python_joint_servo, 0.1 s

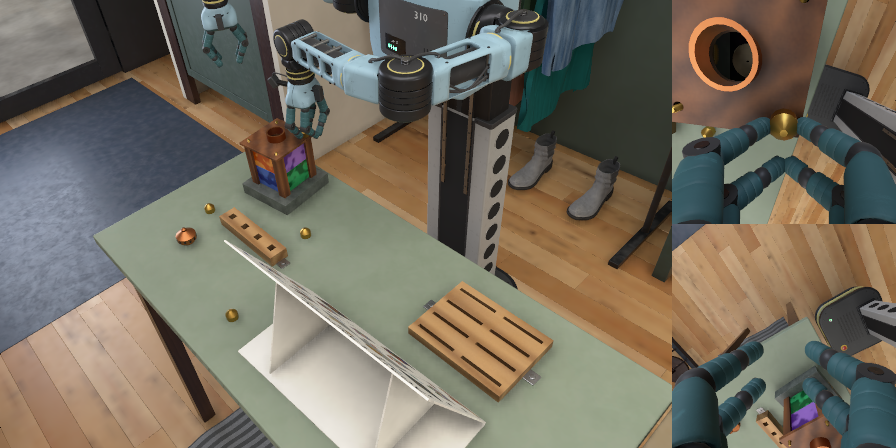R joints 89 97 -70 120 -80 106 55, 343 -415 250, 0 0 -100, -87 50 0, 34, tips 18 -25 132, 19 26 131, -19 25 131, -19 -25 131. L joints 92 -2 -90 93 -87 91 -70, 346 -104 164, -1 2 -100, -96 -26 0, 18, tips 19 17 131, 19 -17 131, -19 -5 127, -19 7 127. Torso joints 726. Base. Camera 988 817 895, -44 -59 -67, -75 66 -10
right.servo_j([1.555, 1.687, -1.228, 2.102, -1.401, 1.850, 0.962])
right.gripper.move(0.034)
right.move_thumb(0.018, -0.025, 0.132)
right.move_index(0.019, 0.026, 0.131)
right.move_middle(-0.019, 0.025, 0.131)
right.move_ring(-0.019, -0.025, 0.131)
left.servo_j([1.605, -0.033, -1.564, 1.622, -1.527, 1.591, -1.218])
left.gripper.move(0.018)
left.move_thumb(0.019, 0.017, 0.131)
left.move_index(0.019, -0.017, 0.131)
left.move_middle(-0.019, -0.005, 0.127)
left.move_ring(-0.019, 0.007, 0.127)
torso.move(0.726)
base.move(0.000, 0.000, 0.000)

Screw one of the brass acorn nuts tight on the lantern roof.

right.servo_j([1.555, 1.688, -1.228, 2.102, -1.402, 1.849, 0.961])
right.move_index(0.019, 0.025, 0.131)
left.servo_j([1.605, -0.030, -1.564, 1.620, -1.533, 1.592, -1.408])
left.gripper.move(0.003)
left.move_thumb(0.018, 0.003, 0.125)
left.move_index(0.019, 0.004, 0.122)
left.move_middle(-0.019, 0.004, 0.123)
left.move_ring(-0.019, -0.003, 0.122)
